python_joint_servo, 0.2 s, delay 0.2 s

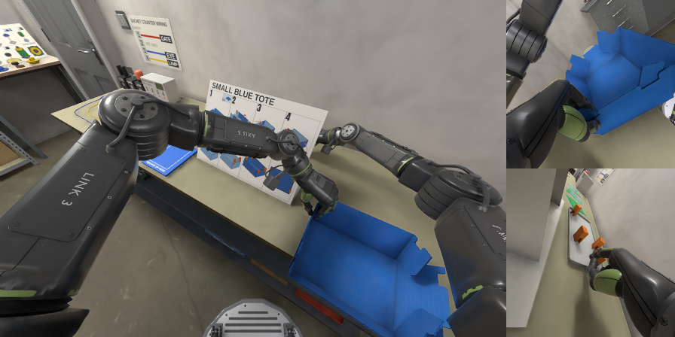R joints 73 35 -82 52 112 -32 -45, 703 -225 23, 27 13 -95, 72 63 29, 0, tips 33 78 94, 29 110 122, 5 40 64, -10 38 59, -22 37 55. L joints 101 -3 -116 79 -21 44 102, 356 -180 75, -10 -14 -99, 52 84 -17, 0, tips 15 -30 124, 21 -45 123, 3 -45 125, -12 -46 121, -27 -48 109. Torso joints 369. Base. Head 0 46. Camera 105 -2 519, 69 0 -72, 0 -100 0
right.servo_j([1.282, 0.619, -1.427, 0.904, 1.952, -0.563, -0.787])
right.gripper.move(0.000)
right.move_thumb(0.033, 0.078, 0.094)
right.move_index(0.029, 0.110, 0.122)
right.move_middle(0.005, 0.040, 0.064)
right.move_ring(-0.010, 0.038, 0.059)
right.move_little(-0.022, 0.037, 0.055)
left.servo_j([1.767, -0.049, -2.029, 1.371, -0.370, 0.760, 1.787])
left.gripper.move(0.000)
left.move_thumb(0.015, -0.030, 0.124)
left.move_index(0.021, -0.045, 0.123)
left.move_middle(0.003, -0.045, 0.125)
left.move_ring(-0.012, -0.046, 0.121)
left.move_little(-0.027, -0.048, 0.109)
torso.move(0.369)
base.move(0.000, 0.000, 0.000)
head.move(-0.001, 0.800)

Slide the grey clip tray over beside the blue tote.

right.servo_j([1.325, 0.626, -1.526, 0.910, 2.036, -0.524, -0.797])
right.move_thumb(0.032, 0.078, 0.094)
right.move_middle(0.005, 0.041, 0.064)
right.move_little(-0.022, 0.037, 0.054)
left.servo_j([1.765, -0.048, -2.028, 1.371, -0.369, 0.759, 1.786])
left.move_thumb(0.017, -0.058, 0.113)
left.move_index(0.018, -0.026, 0.112)
left.move_middle(0.005, -0.039, 0.121)
left.move_ring(-0.012, -0.043, 0.119)
left.move_little(-0.027, -0.048, 0.108)
